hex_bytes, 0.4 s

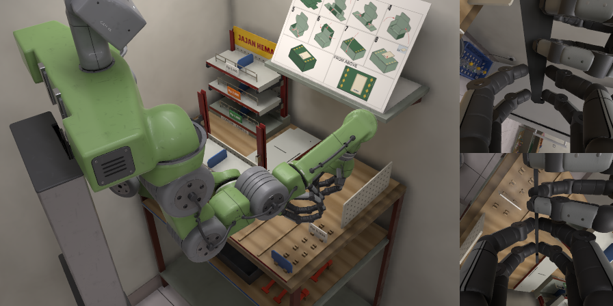R 185 991 1012, -34 93 11, -94 -35 3, 0, tips 18 -6 146, 18 7 146, -18 7 146, -18 -6 145. L 174 997 946, 93 36 -2, 36 -93 5, 19, tips 18 18 146, 18 -17 146, -18 -14 145, -18 15 145. Base. Camera 2062, -4 64 77, 100 6 0

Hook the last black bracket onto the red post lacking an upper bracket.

8028028017E3809805FFF8008008008008008008008008008008008008007FB77F800800800C0F80084C8168007B680A80079D80A80086B814800800800
